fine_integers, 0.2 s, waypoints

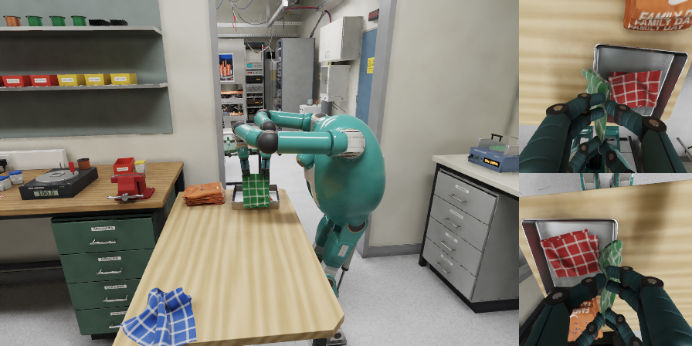R 359 -27 186, 11 1 -99, -1 100 1, 0, tips 0 -7 142, 12 8 144, -12 6 144. L 446 -33 185, -11 0 -99, -1 -100 0, 0, tips 0 8 143, 12 -8 144, -12 -8 144. Base. Camera 449 1385 668, -5 -95 -32, -100 5 -2
35873,-2678,18588,-78,30332,85,0,0,-665,14207,1152,769,14437,-1151,634,14407,44577,-3283,18458,31329,-84,-1727,0,0,771,14264,1152,-818,14385,-1151,-814,14431,0,0,0

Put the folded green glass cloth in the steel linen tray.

35874,-4278,17588,-61,30333,81,0,0,1561,12829,1152,-1063,13491,-1151,-1257,13408,44580,-4886,17458,31303,-94,-1706,0,0,-1586,12775,1152,1013,13485,-1151,1047,13443,-8,23,0
